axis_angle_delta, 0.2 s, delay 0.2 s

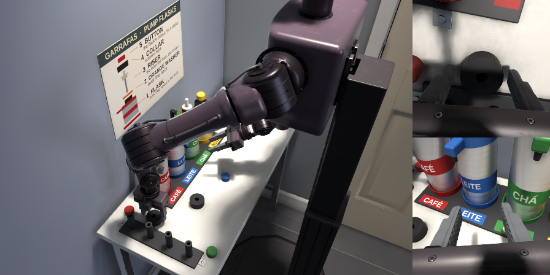R 350 -56 146, 78 40 -49, 46 -89 0, 50. L 422 255 31, 0 0 -100, -100 -10 0, 69. Base. Camera -117 863 1111, 35 -65 -67, -88 -47 0

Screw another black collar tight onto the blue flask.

right position: 0.1 0.5 0.4; rotation: -0.02 0.02 -1.00 1.5
left position: 0.0 0.0 0.3; rotation: 0.71 0.70 -0.01 0.4; gripper: 2.9
base: 0.0 0.0 0.0
